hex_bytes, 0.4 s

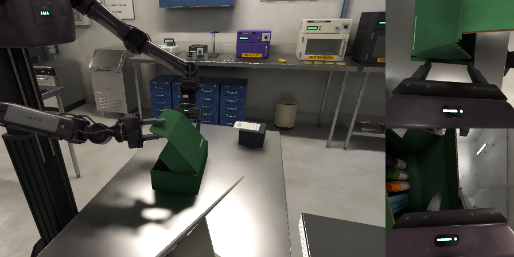R -106 345 748, 99 -3 13, -4 -100 1, 42. L -37 458 911, -9 88 -46, -98 0 19, 90. Base. Camera 544, -1 42 91, 100 1 0

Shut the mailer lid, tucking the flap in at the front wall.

8AC9096199D57E48B557D8038018018008008002D9800800800
